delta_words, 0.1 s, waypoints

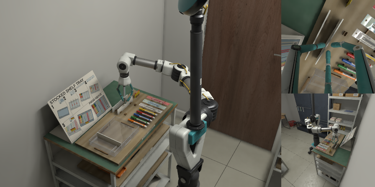R -108 1407 1861, 1 100 0, 84 0 -54, 19, tips 0 -16 199, 14 8 199, -13 8 199. Base. Camera 1491, 0 59 81, 100 0 0

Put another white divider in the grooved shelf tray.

R left 1 down 18 tipaway 0 close 1t500500500i500500500m500500500 B500500500
